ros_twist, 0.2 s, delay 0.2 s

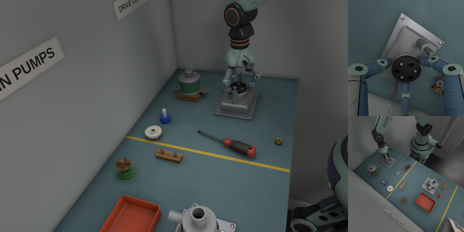R 379 -182 957, -1 1 -100, 100 0 -1, 62, tips 0 -38 146, 34 20 146, -33 19 146. Base. Camera 241 622 1473, 36 -70 -62, -92 -37 -11

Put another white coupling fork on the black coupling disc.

twist: {linear: {x: 0.000, y: 0.000, z: 0.025}, angular: {x: 0.00, y: 0.00, z: 0.00}}
gripper: {position: 0.079}
thumb: {thumb_x: 0.000, thumb_y: -0.033, thumb_z: 0.000}
index: {index_x: 0.029, index_y: 0.019, index_z: 0.000}
middle: {middle_x: -0.028, middle_y: 0.012, middle_z: 0.000}
cmd_vel: {linear: {x: 0.000, y: 0.000}, angular: {z: 0.00}}
